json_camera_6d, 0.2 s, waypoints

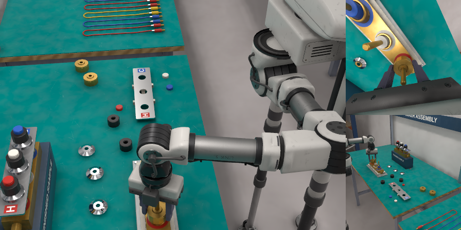R -36 222 1065, 0 74 67, 95 21 -23, 47. Base. Camera 959, 0 -74 -67
{"arm": {"position": [-0.036, 0.222, 1.065], "rotation": [0.317, -0.638, 0.701, 0.948, 0.214, -0.234], "gripper": 0.047}, "base": [0.000, 0.000, 0.000]}

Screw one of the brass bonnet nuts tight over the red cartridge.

{"arm": {"position": [-0.035, 0.222, 1.066], "rotation": [0.731, -0.459, 0.505, 0.682, 0.492, -0.540], "gripper": 0.036}, "base": [0.000, 0.000, 0.000]}
